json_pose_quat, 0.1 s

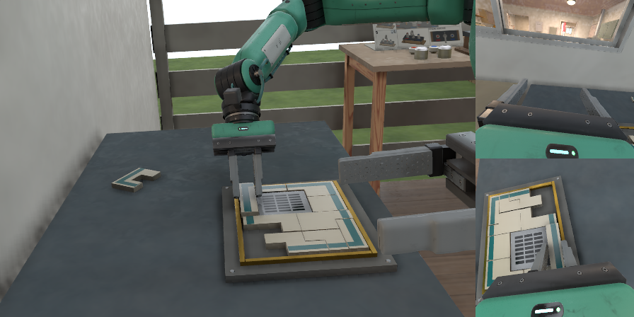R 563 -1 42, -5 60 -80, 100 7 -1, 28. L 460 475 256, 100 4 -7, 4 -100 -7, 110. Base. Camera 539 797 414, 4 -93 -36, -100 -3 -5
{"right": {"position": [0.563, -0.001, 0.042], "rotation": [0.235, -0.647, -0.693, -0.215], "gripper": 0.028}, "left": {"position": [0.460, 0.475, 0.256], "rotation": [0.038, -0.732, 0.010, -0.680], "gripper": 0.110}, "base": [0.000, 0.000, 0.000]}

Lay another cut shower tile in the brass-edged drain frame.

{"right": {"position": [0.562, -0.001, 0.038], "gripper": 0.017}, "left": {"rotation": [0.039, -0.732, 0.010, -0.681]}, "base": [0.000, 0.000, 0.001]}
